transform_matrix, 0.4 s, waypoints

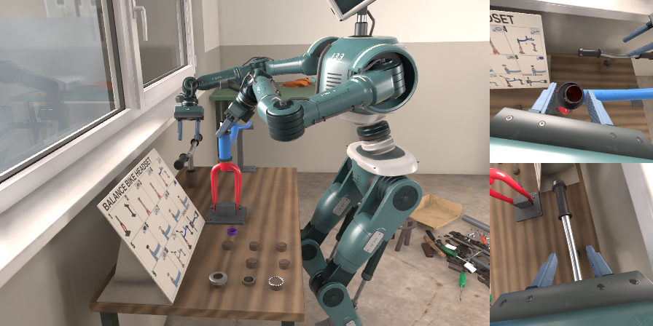R 578 -314 210, 10 45 -89, 97 -23 -1, 56. L 460 -33 304, 54 -28 -80, -45 -89 1, 56. Base. Camera 562 1264 662, -12 -93 -34, -99 14 -2
right matrix: 0.210 0.973 0.099 0.578 0.863 -0.232 0.449 -0.314 0.459 -0.009 -0.888 0.210; gripper: 0.056
left matrix: 0.711 -0.454 0.536 0.460 -0.357 -0.891 -0.281 -0.033 0.605 0.008 -0.796 0.304; gripper: 0.056
base: 0.000 0.000 0.000

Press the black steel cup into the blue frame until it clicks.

right matrix: 0.210 0.973 0.098 0.578 0.863 -0.232 0.449 -0.314 0.459 -0.010 -0.888 0.210
left matrix: 0.711 -0.454 0.537 0.459 -0.357 -0.891 -0.280 -0.032 0.605 0.008 -0.796 0.315
